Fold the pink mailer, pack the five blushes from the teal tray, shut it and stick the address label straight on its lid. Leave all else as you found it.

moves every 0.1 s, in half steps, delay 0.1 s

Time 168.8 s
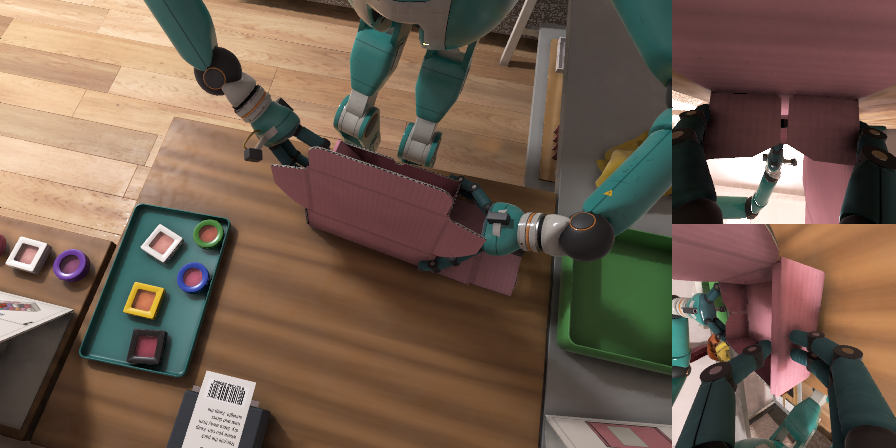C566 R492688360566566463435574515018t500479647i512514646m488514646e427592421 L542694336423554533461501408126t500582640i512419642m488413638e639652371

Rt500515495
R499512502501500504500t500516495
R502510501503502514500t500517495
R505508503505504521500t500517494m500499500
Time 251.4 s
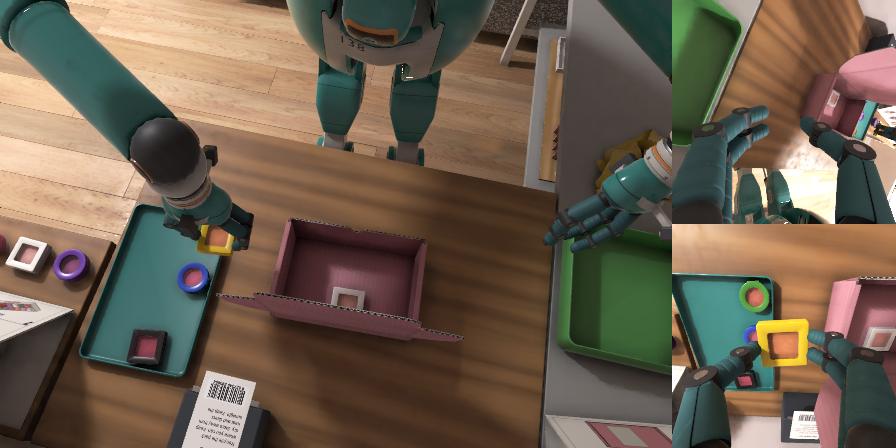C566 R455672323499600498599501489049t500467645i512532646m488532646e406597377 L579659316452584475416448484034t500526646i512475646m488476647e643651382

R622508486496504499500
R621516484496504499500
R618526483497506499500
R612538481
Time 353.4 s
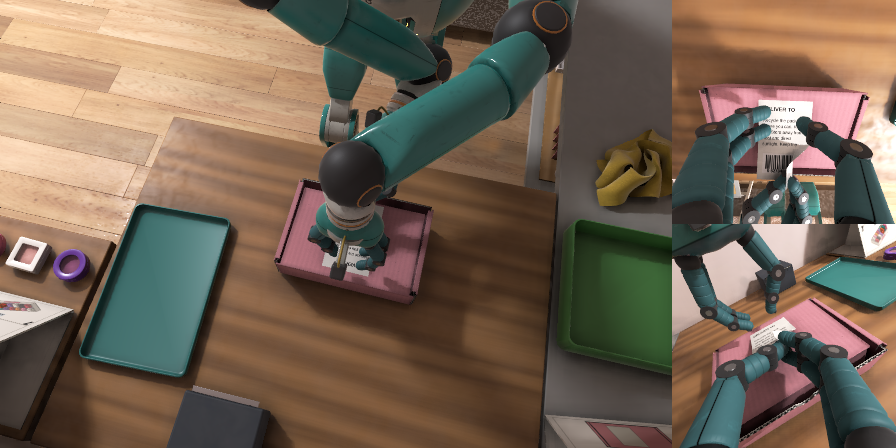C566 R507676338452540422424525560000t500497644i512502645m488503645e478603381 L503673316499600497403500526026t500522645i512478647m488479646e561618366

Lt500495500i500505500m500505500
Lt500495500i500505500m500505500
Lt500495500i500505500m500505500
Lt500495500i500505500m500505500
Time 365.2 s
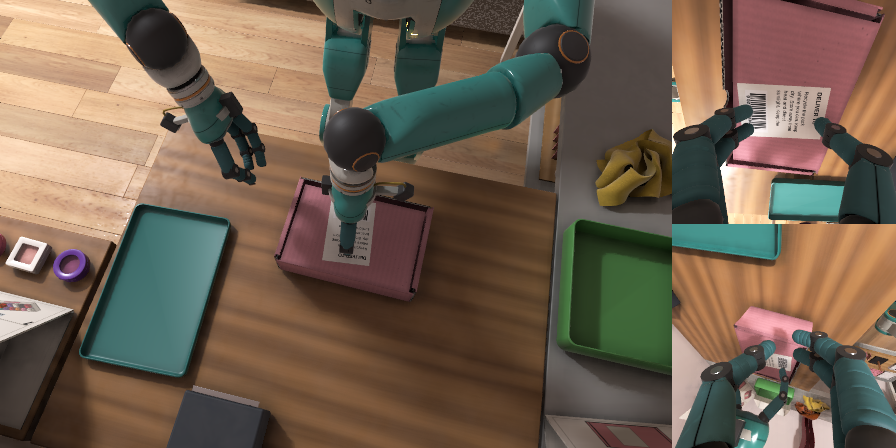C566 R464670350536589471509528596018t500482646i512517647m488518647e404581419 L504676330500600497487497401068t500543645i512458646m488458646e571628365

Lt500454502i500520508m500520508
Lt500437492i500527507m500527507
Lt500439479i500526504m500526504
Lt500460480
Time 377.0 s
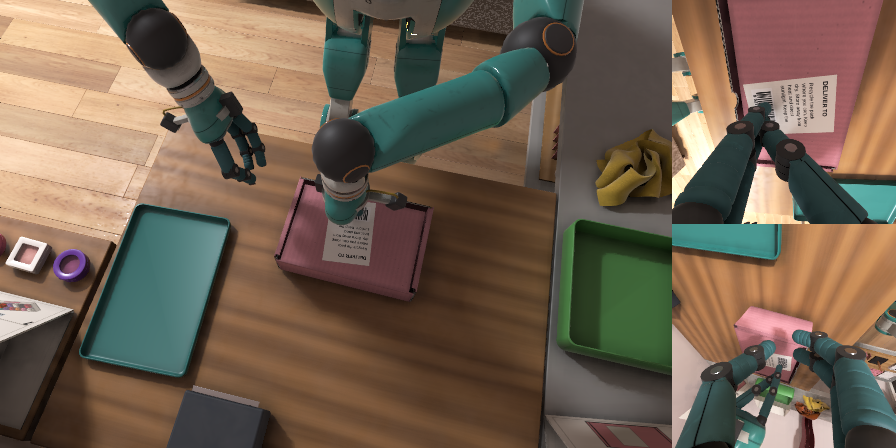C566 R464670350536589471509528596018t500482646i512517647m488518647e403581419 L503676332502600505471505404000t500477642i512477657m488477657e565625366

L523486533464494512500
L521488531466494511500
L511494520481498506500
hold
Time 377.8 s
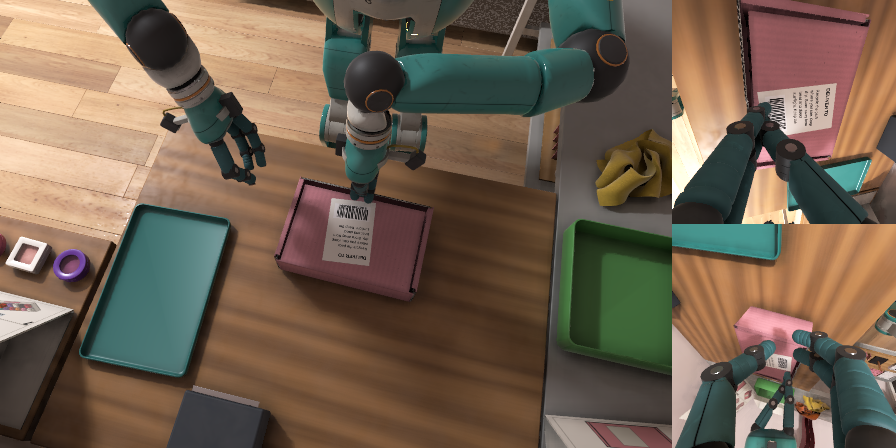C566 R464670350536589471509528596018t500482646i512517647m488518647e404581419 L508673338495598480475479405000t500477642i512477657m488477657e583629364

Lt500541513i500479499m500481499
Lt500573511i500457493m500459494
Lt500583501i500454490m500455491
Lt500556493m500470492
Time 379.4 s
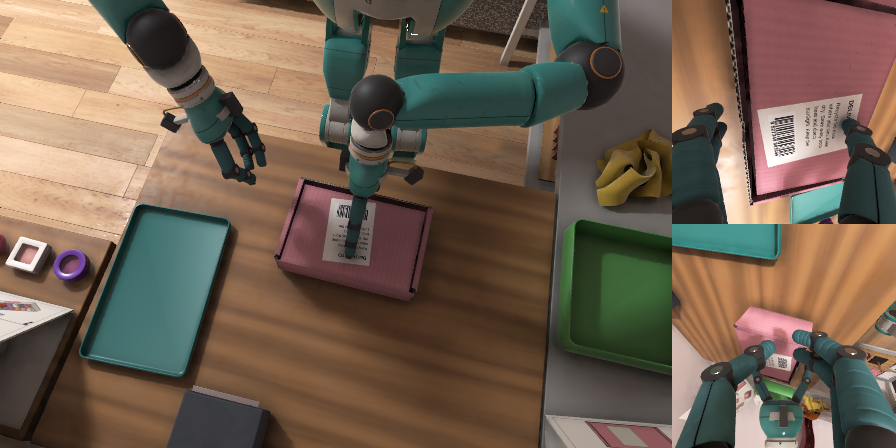C566 R464670350536589471509528596018t500482646i512517647m488518647e404581419 L509686337494597475475474407126t500575645i512426647m488426647e586636366

hold
L500502500
L500504500
L500504500
L500504500
L499504498
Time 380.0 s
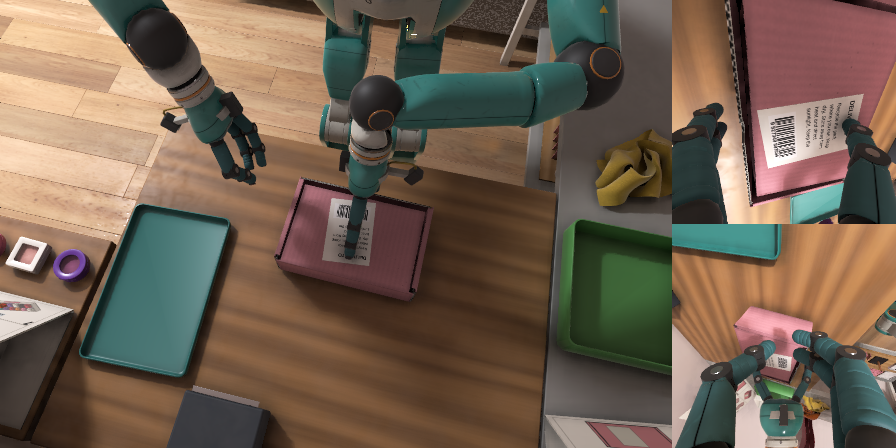C566 R464670350536589471509528596018t500482646i512517647m488518647e404581419 L509686337493597475476474407126t500575645i512426647m488426647e586636366

hold
hold
hold
Lt500499501
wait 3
L500504500502504499500
L498504501502508499500
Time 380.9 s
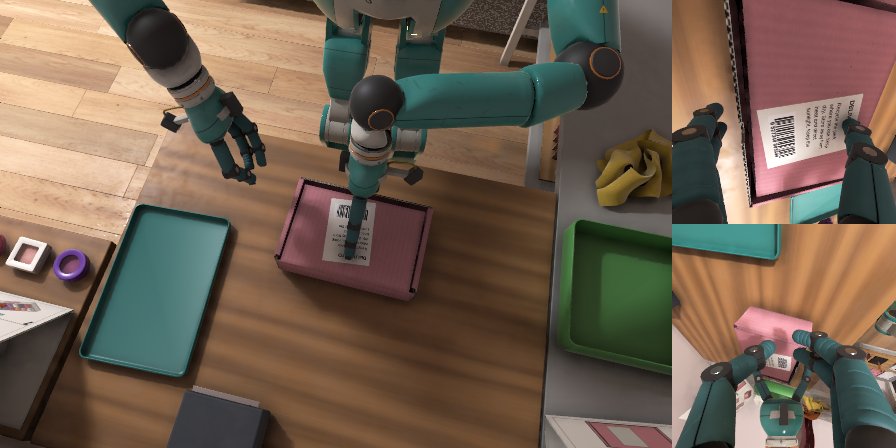C566 R464670350536589471509528596018t500482646i512517647m488518647e404581419 L508686337493596474475473407126t500575646i512426647m488426647e586636366

L496504501502510499500
L494502502502510499500
Lt500498501
Lt500497501
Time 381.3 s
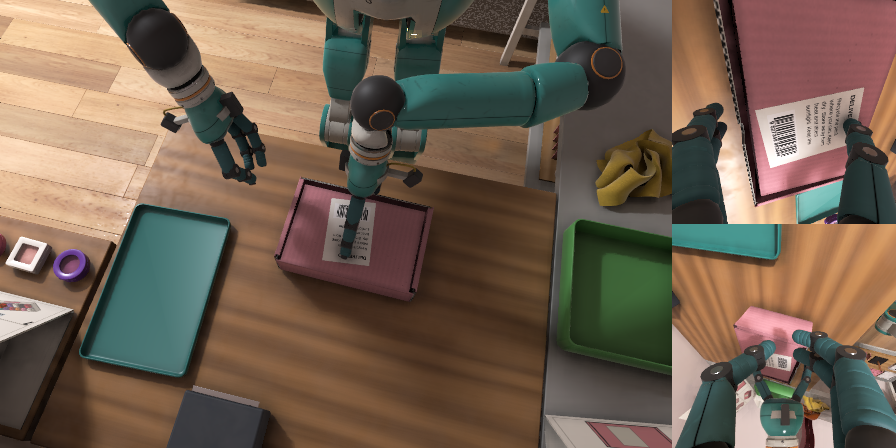C566 R464670350536589471509528596018t500482646i512517647m488518647e404581419 L508686337492596474470473409126t500576645i512426647m488426647e586636366

hold
hold
L504480499506506498500t500497501
L510454497509514495500t500496501
L519432494515524493500t500498500
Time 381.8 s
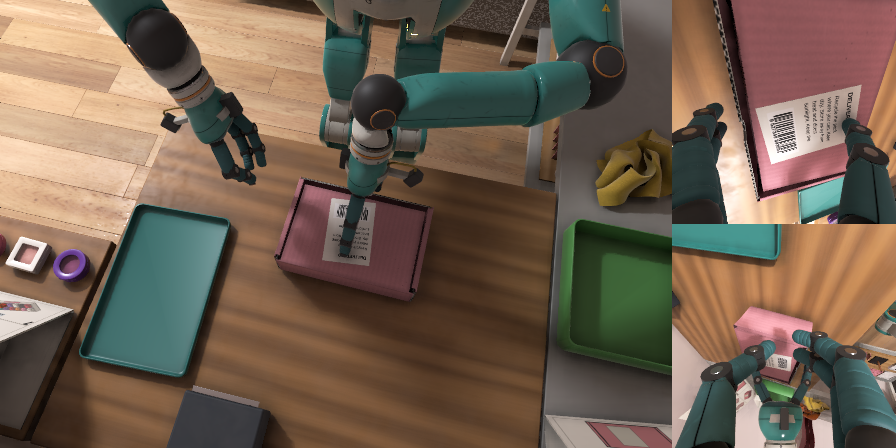C566 R464670350536589471509528596018t500482646i512517647m488518647e404581419 L508683337492597477467476409126t500574646i512426647m488426647e586635366

L525430494518530492500t500501500
L518454496513522496500
Lt500502500
L500498500502502499500
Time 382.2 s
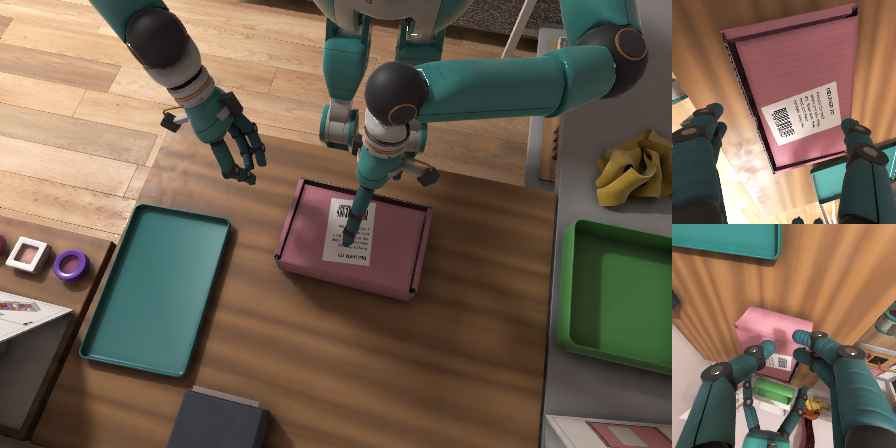C566 R464670350536589471509528596018t500482646i512517647m488518647e404581419 L512672337492599488451486414126t500575646i512426647m488426647e588627364

hold
hold
L500502487496526506500t500496500i500504500m500504500
L500500475492554513500t500488500i500512500m500512500
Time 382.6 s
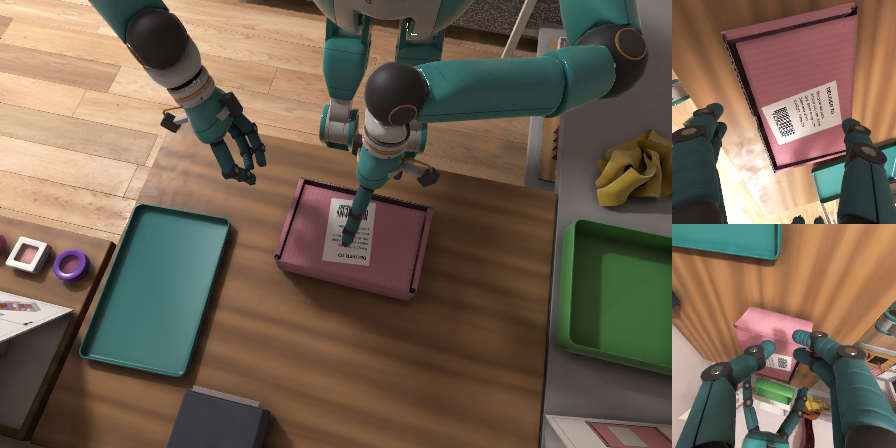C566 R464670350536589471509528596018t500482646i512517647m488518647e404581419 L512672337492599488449486415126t500575646i512426647m488427647e588626364

L502498468492566515500m500511500
L502498468493568517500t500491499i500510499m500510499
L502500466491566518500t500493499i500510499m500510499
L500500466491566518500t500494500i500511500m500511500
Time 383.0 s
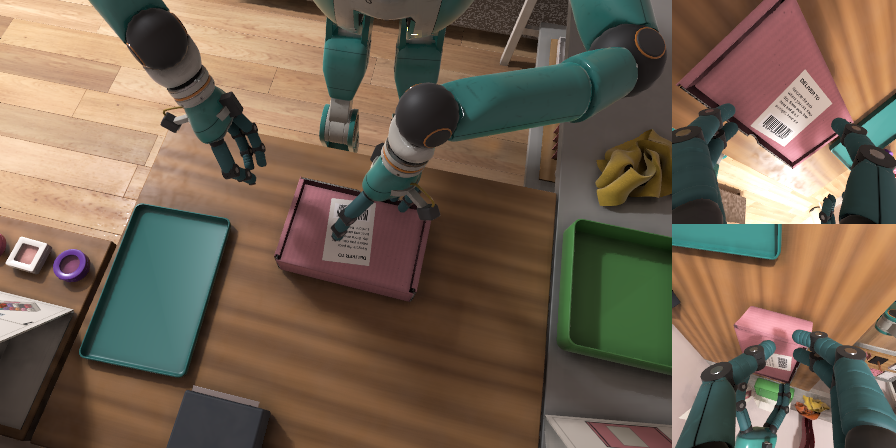C566 R464670350536589471509528596018t500482646i512517647m488518647e404581419 L512672330475596490418474450104t500562646i512440647m488441647e594627365

L500498466490568516500t500494500i500512500m500512500
L500500466490568516500t500493500i500512500m500512500
L498502467491566518500t500492500i500512500m500512500
L498508469492564515500t500492500i500512500m500512500
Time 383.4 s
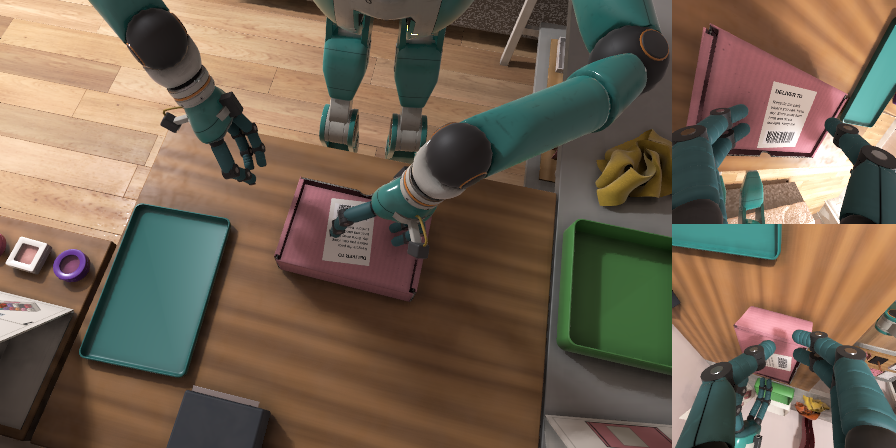C566 R464670350536589471509528596018t500482646i512517647m488518647e404581419 L511671323461592500408461496082t500554646i512455647m488455646e596628365

L500526479493546511500t500491500i500512500m500512500
L501540489496526506500t500491500i500512500m500512500
L501532497499510503500t500491500i500512500m500512500
Lt500491500i500506500m500505500
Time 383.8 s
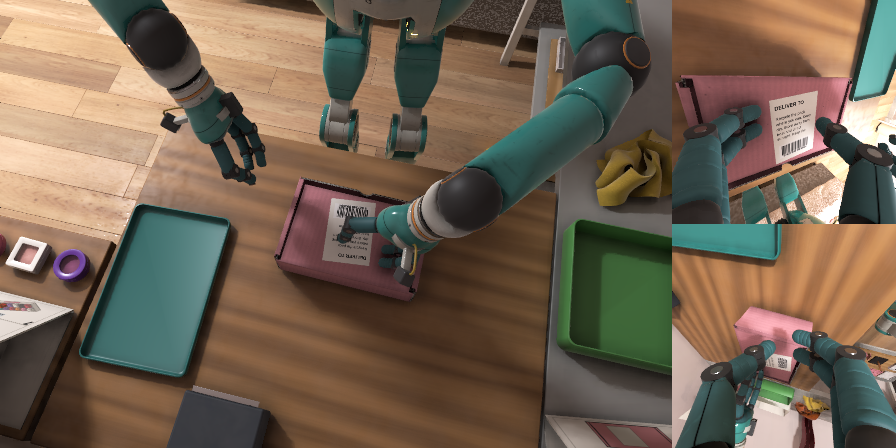C566 R464670350536589471509528596018t500482646i512517647m488518647e404581419 L511677319456589509414455524057t500543646i512469647m488469647e592631365

Lt500488500i500505500m500505500
Lt500488500i500504500m500504500
Li500501500m500501500
L499504498t500495499i500506499m500506499
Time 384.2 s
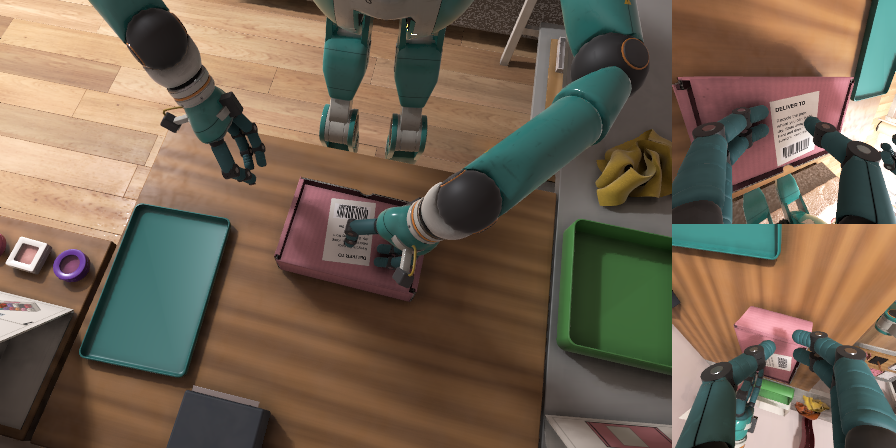C566 R464670350536589471509528596018t500482646i512517647m488518647e404581419 L511677319455589509414455524037t500530646i512476647m488476647e592632365

L497508499i500501500m500501500
L496508501t500495499i500503500m500503500
Lt500490497i500506498m500506498
L498502501t500500501i500499500m500499500
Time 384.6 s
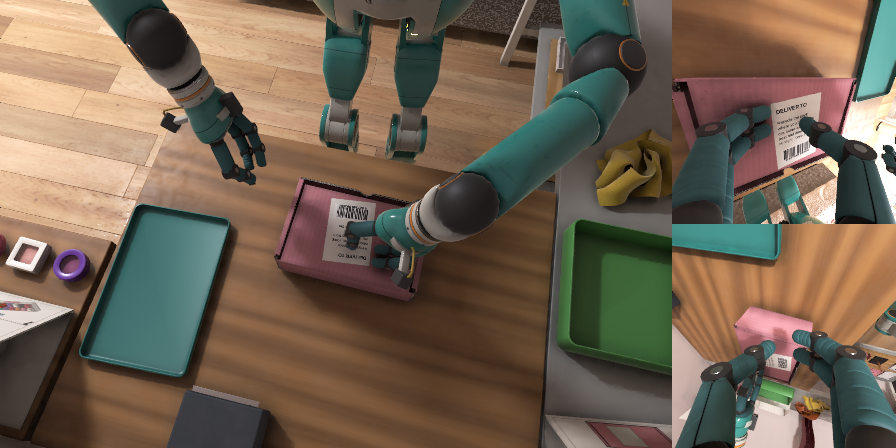C566 R464670350536589471509528596018t500482646i512517647m488518647e404581419 L511678319455589509414455524029t500524645i512479646m488479646e591632366

L498502501t500502501
L498504501
hold
Li500498501m500498501
Li500497501m500497501
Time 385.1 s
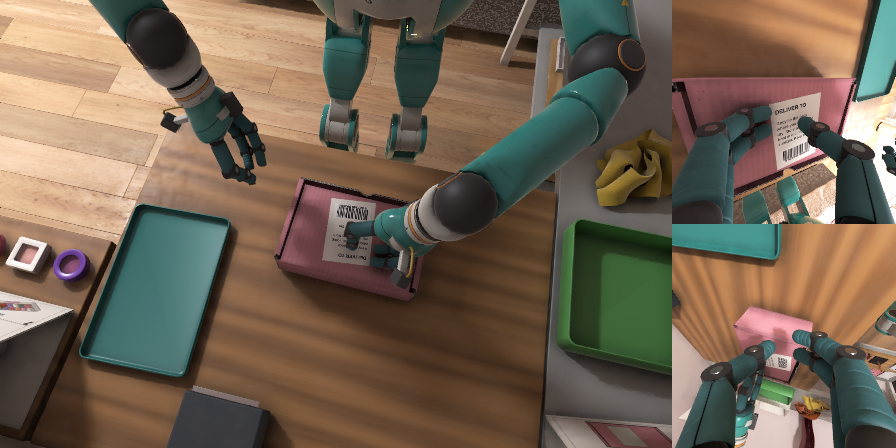C566 R464670350536589471509528596018t500482646i512517647m488518647e404581419 L510678319455589509414455524029t500524645i512479646m488479646e591632366

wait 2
L498504501i500496501m500496501
L494504502
L492504502
L492506502
L490506503i500497501m500497501
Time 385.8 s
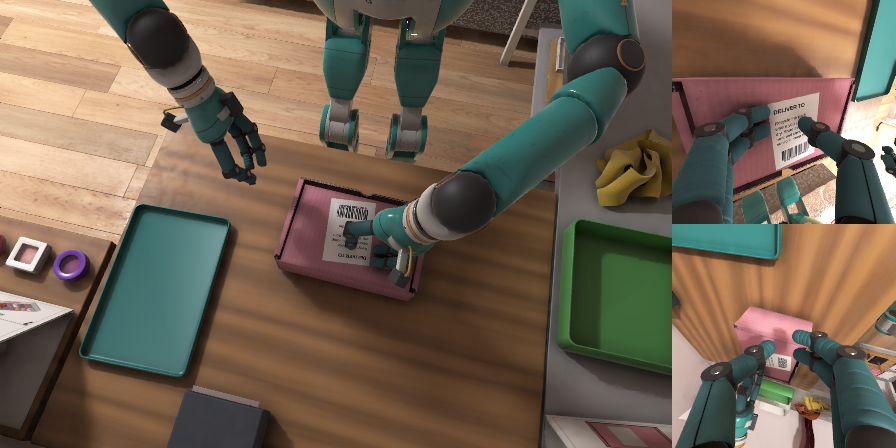C566 R464670350536589471509528596018t500482646i512517647m488518647e404581419 L510678319455589509414455524030t500524645i512477646m488477646e590632365

L490506503
L490508503
L490508503m500498501
L490508503i500499501
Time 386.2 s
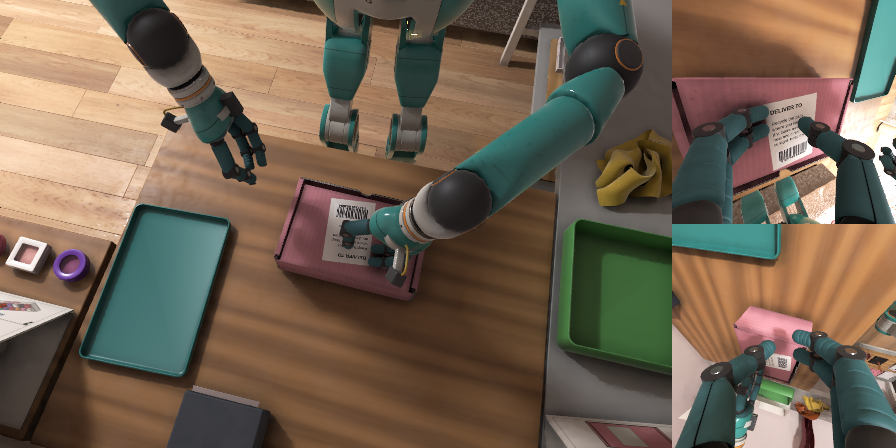C566 R464670350536589471509528596018t500482646i512517647m488518647e404581419 L509678320456589508414455524032t500524645i512475646m488476646e590632365

L492508502
L492508502i500500502
Lm500498501
hold
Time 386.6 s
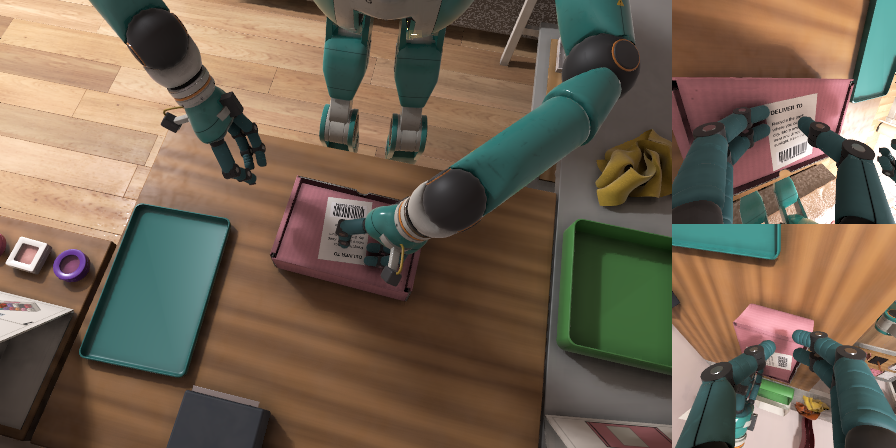C566 R464670350536589471509528596018t500482646i512517647m488518647e404581419 L507678320456589508414455524031t500524645i512476646m488477647e589632365

Lm500498501
R504502492503502501500
R528504462518512515500
R555508430531522532500
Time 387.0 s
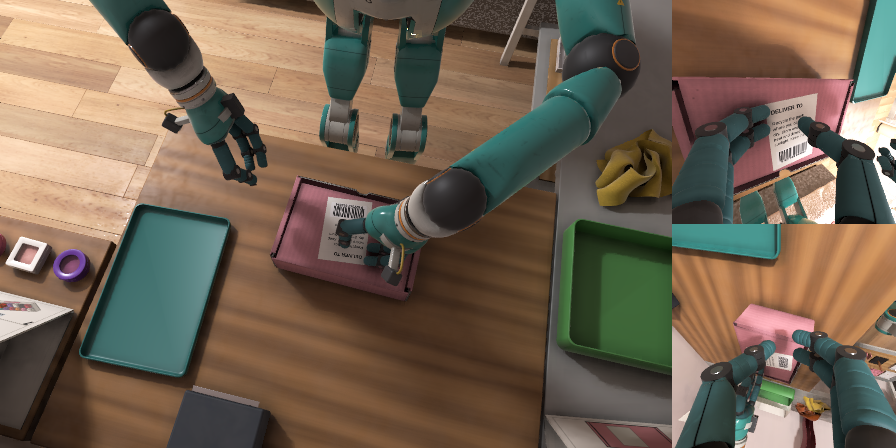C566 R465670349534590473510525596018t500482646i512517647m488518647e404581418 L507678320456589508414455523031t500524645i512477647m488477647e589632365

R571508414535526537500e652482371 L500510500501502502500
R572510416534526535500
R560526430525520526500 Li500497501
R547546443513512515500
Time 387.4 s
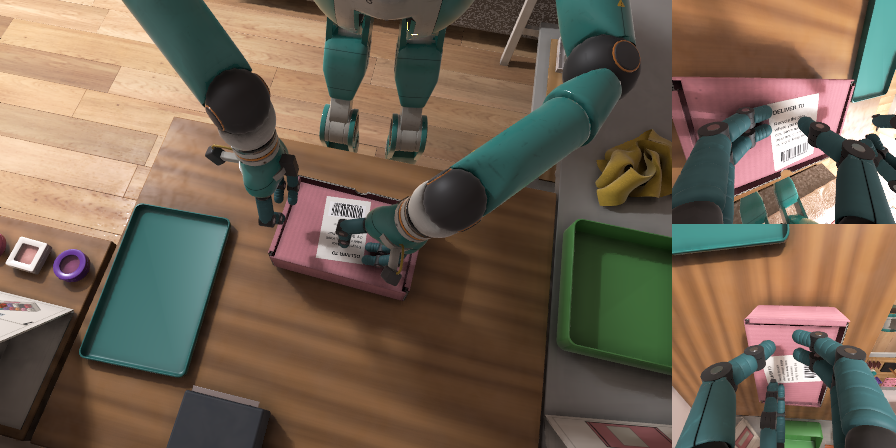C566 R478672332507600493524505597018t500482646i512517647m488517647e432579394 L507678320455589508414454524028t500524645i512479647m488479647e589632365

R526548462504504505500 Li500496501
R511536482 Li500495501m500495501
R500518494
hold
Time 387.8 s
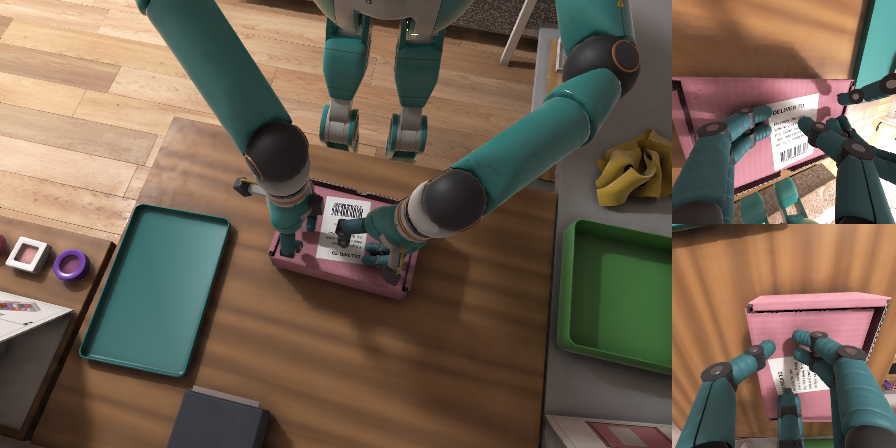C566 R483681326503600496526503596018t500482646i512517647m488518647e446589385 L507678320455589508414455524029t500524645i512479647m488478647e589632365

Li500495501m500495501
R500502500 Lm500495501
hold
R499508498 Li500495501
R499514498 Lm500495501
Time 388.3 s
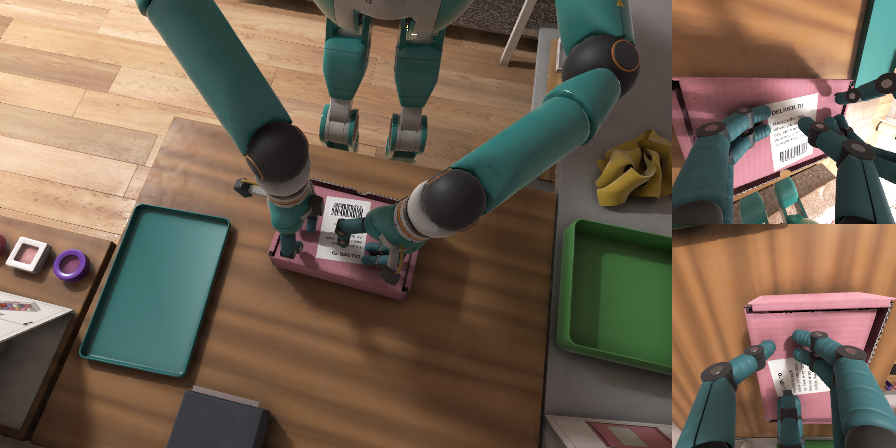C566 R483681326503600496526503596018t500482646i512517647m488518647e446590385 L507678320455589508414454524030t500524645i512478647m488478646e589632365

R500518500 Li500495501
R499516498
Li500495501m500495501
hold
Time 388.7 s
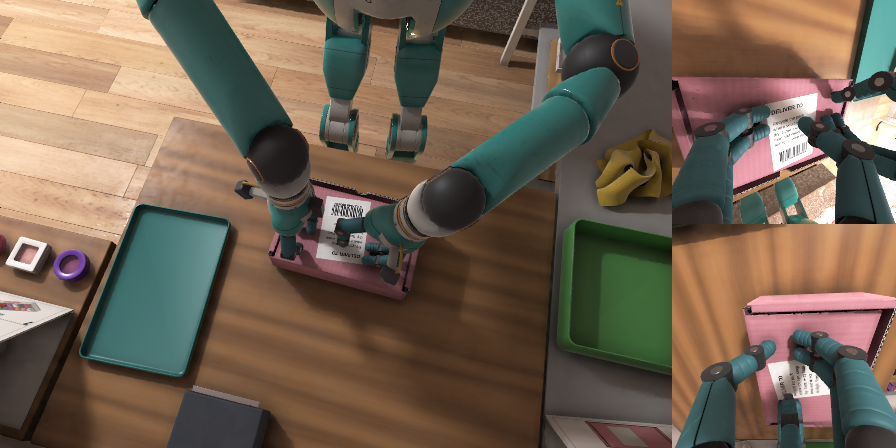C566 R483683326503600496526504596018t500482645i512518646m488518647e446591385 L507678320455589508414454524030t500524645i512477647m488477646e589632365

R500514500i500499501
R500512500
Rt500499500 Lm500495502
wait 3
Rt500500501 L499508498
L497508499
hold
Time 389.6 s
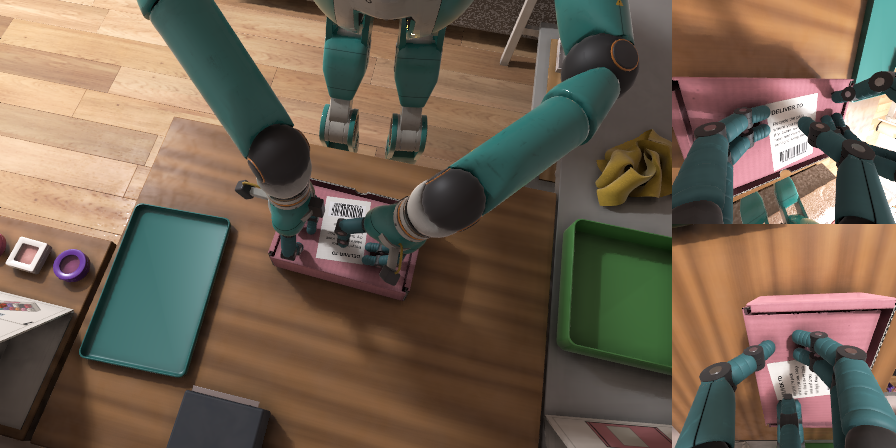C566 R483683326502600496526503596018t500482645i512517646m488517647e447591385 L507678320455589508414454524030t500524645i512477646m488477646e589632365

L496508501m500495502
Ri500500501
L496508501
L494510502
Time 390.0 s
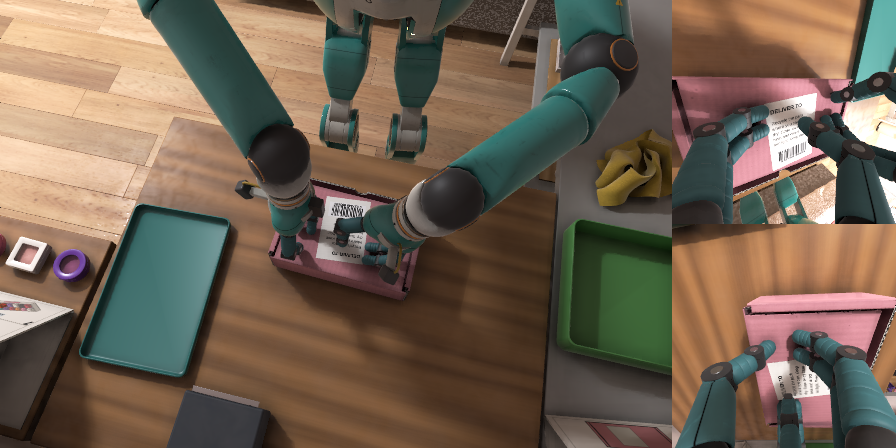C566 R483683326502600496526504596018t500482646i512517646m488518647e447591385 L506678320455589508414455524031t500524645i512476647m488476647e588632365

Li500497501
Li500498501
Ri500500502 Lm500497501
Li500499501
hold
Li500500501m500498501
Ri500501501 L494510500
L492510501
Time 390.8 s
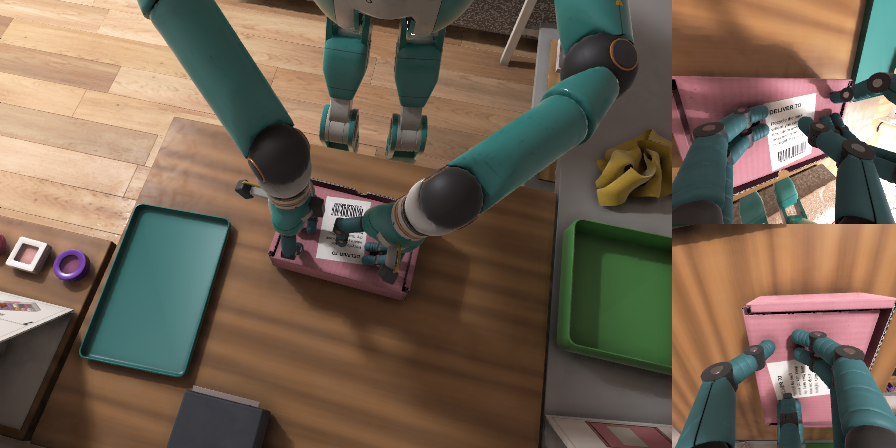C566 R483682326502600496526503596018t500481646i512516647m488518647e447591385 L506678320455589508414455524032t500524645i512475647m488476647e588632365

Li500501501
Rt500500499 L490510503
Ri500502501 L489510504m500499500
Li500502500
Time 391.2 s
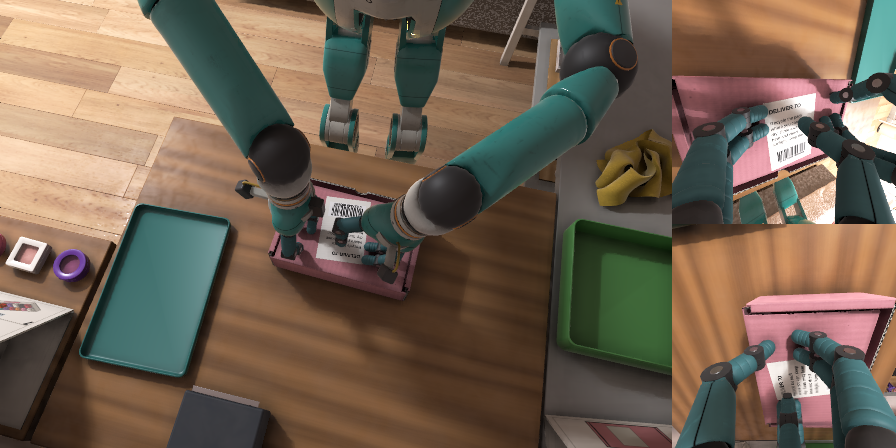C566 R483683326502600496526503596018t500481645i512516647m488518647e447591385 L506678320456589508414455524032t500524645i512474647m488475647e588632365

Rt500501500 L488510502i500503500
L486510502i500504500
R499502498500500500500 L499502498500500500500i500505500m500501500
Ri500503502 Li500506500
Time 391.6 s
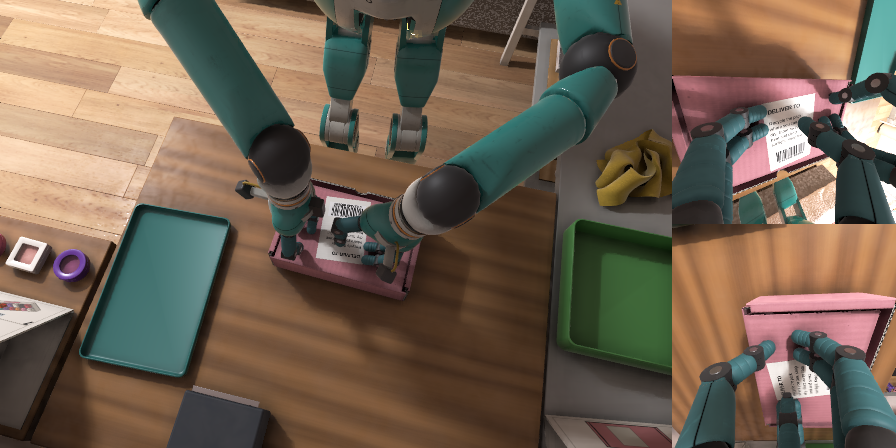C566 R483683326502600496526503596018t500482645i512516646m488518647e447591385 L506678320456590508414456524033t500524645i512473647m488475647e587632365

Li500506500m500502500
hold
hold
L496502501i500505499
Ri500502500
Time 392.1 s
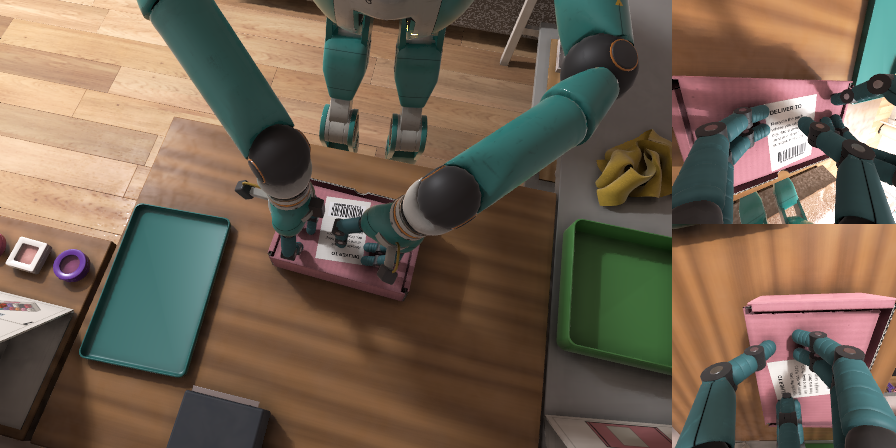C566 R483682326502600496526503596018t500482645i512517647m488518647e447590385 L506678320456590507413456524031t500524645i512476648m488477647e588632365

R500508500
R500512500 Li500506498
R499512498
R499512498t500499500i500502501
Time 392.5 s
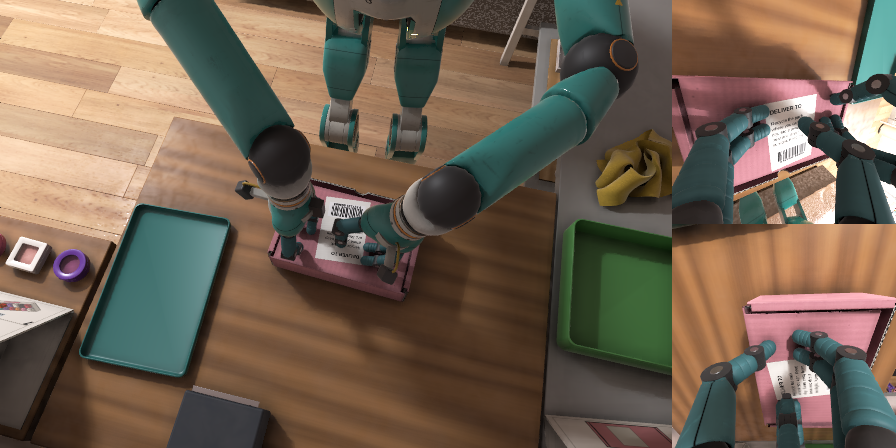C566 R483683326502600496526503596018t500482645i512517646m488518647e447591385 L506678320456590507414456524031t500524645i512476648m488477647e588632365

Li500498500
R498514501 Li500496501
Rt500499501
hold
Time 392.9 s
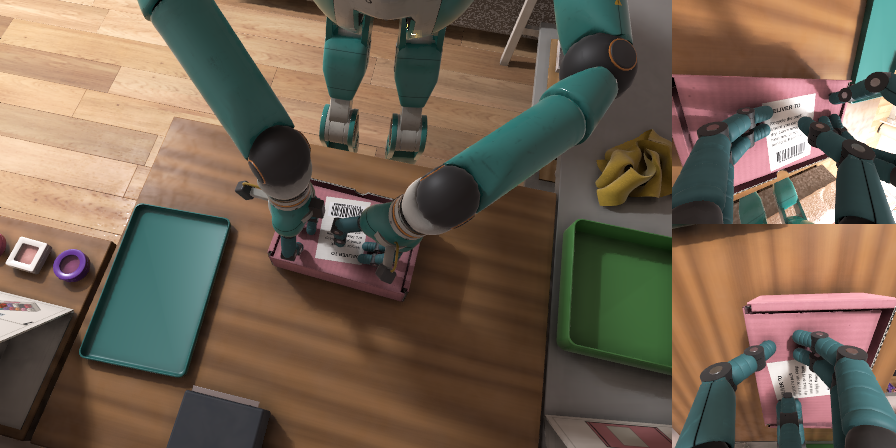C566 R483683326502600496526503596018t500482645i512517646m488517647e447591384 L506678320456589508414455524029t500524645i512479646m488477647e588632365

Rt500501500i500501501m500498500
Rt500504499i500497500m500496499
hold
Rt500503499
Rt500501500i500498500m500500499 L497502499
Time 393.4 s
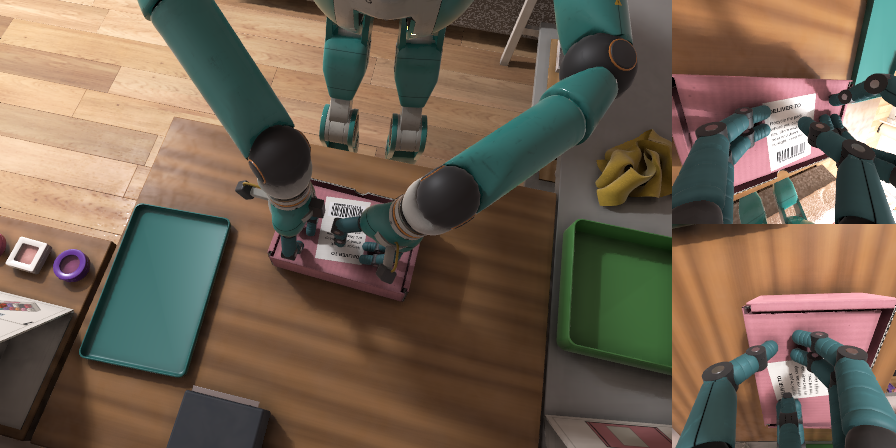C566 R483683326502600496526503596013t500485644i512517646m488514646e447591384 L506678320456589508414455524030t500524645i512478647m488477647e588632365

Rt500499500m500501500
Ri500500501m500502501 L497502499
Rt500498501 L497502499
Rt500499501i500499501
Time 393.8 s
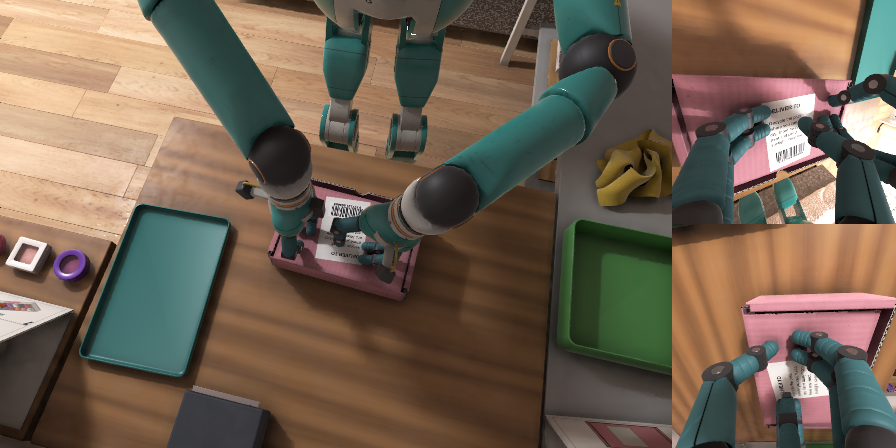C566 R483683326502600496526503596013t500485644i512516645m488515646e447591384 L505678320456589508414455524030t500524645i512478647m488477647e588632365

hold
hold
R499514498t500498501i500500501 L505498496504500505500m500500499
L510496493507502508500
R499516498m500501500 L513498489510502511500
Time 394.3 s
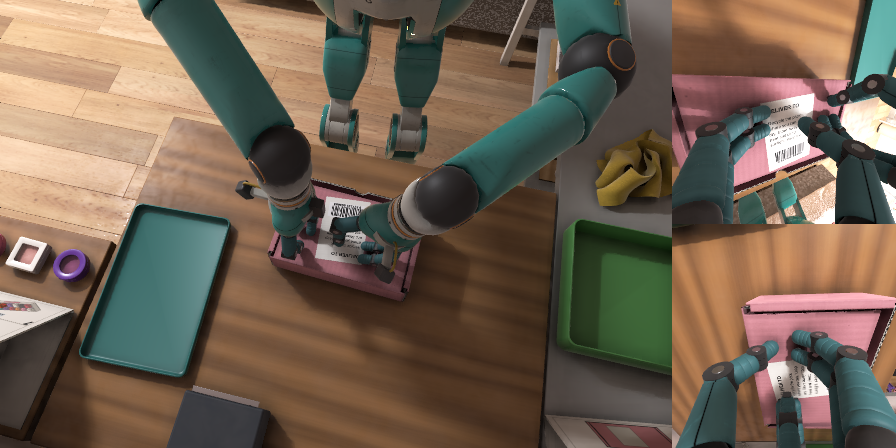C566 R483683326502600496527503596013t500485644i512517645m488515646e447591384 L505678321455589508414454524030t500524645i512478647m488477647e588632365

L512500492513502513500
Rt500497501 L509502495509502510500
Lm500500501
hold
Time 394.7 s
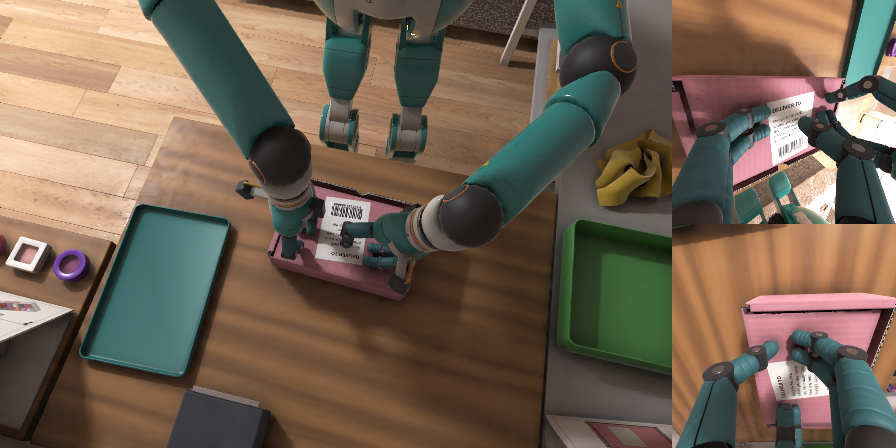C566 R483683326502600496527503596013t500485644i512517645m488515646e447591384 L508677319448584515419446521030t500524645i512477647m488477646e589633366

L499500496
Rt500498501
hold
L499502498
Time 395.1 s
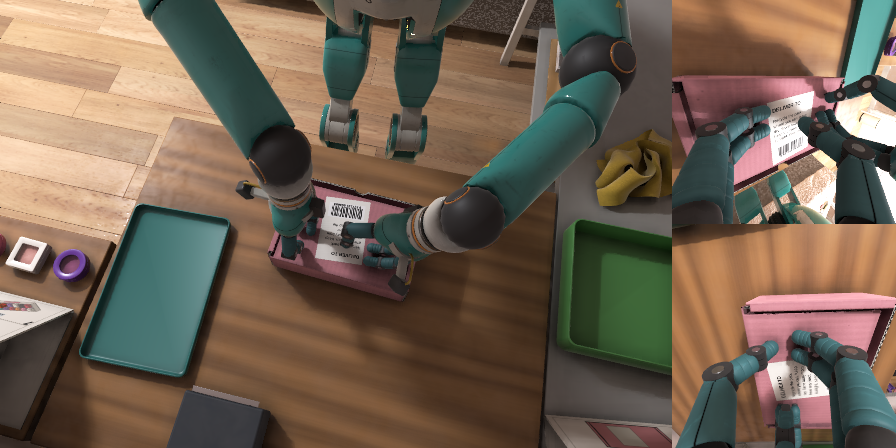C566 R483683326502600496527503596013t500485644i512516645m488515646e447591384 L508677319448584516419446522030t500524645i512477647m488477647e588633366

hold
L499504498
L497508499
L497512499
L497510499
L497508499
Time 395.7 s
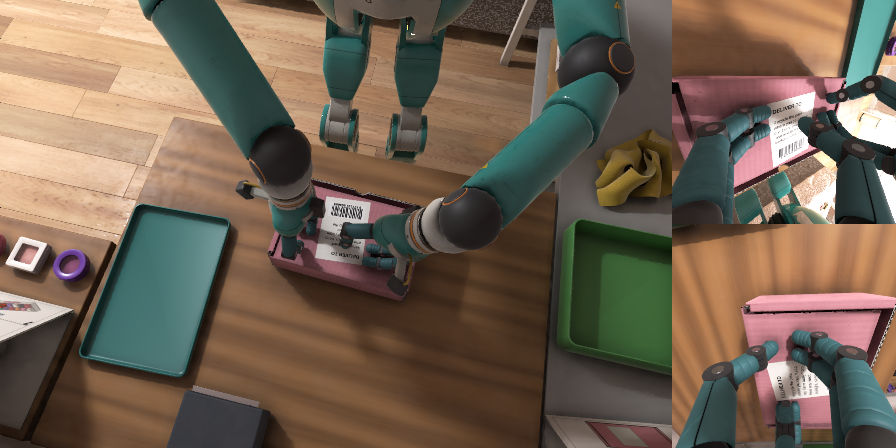C566 R483683326502600496527503596013t500485644i512516645m488515646e447591384 L507678319448584516419446522029t500524645i512478646m488478647e588634366

Li500498500
hold
Li500497501m500498500
hold
Li500496501
hold
Lm500498500
Li500496502m500498500
L497506499
L496506499i500495502
hold
L494508500m500500501
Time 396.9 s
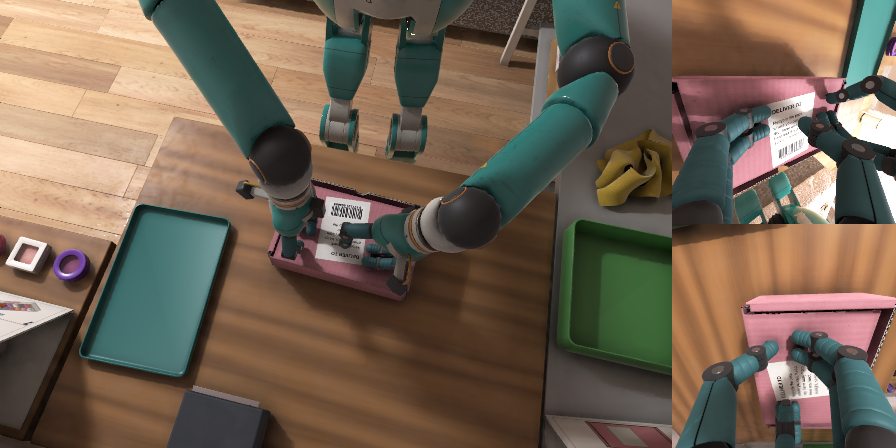C566 R483683326502600496527503596013t500485644i512516645m488515646e447591384 L507678319448584515419446522030t500524645i512478646m488477646e588634366

L494508500
L494508500
Li500496502
hold
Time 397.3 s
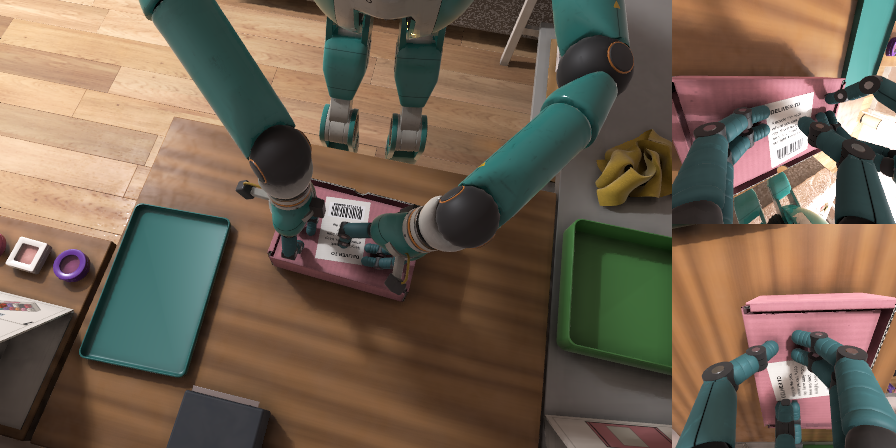C566 R483683326502600496527503596013t500485644i512516645m488515646e447591384 L507678320448584515419446522031t500524645i512476646m488477647e588634366

hold
L494510500m500501499
L492510501
L490510501
L490510501
Li500498501
hold
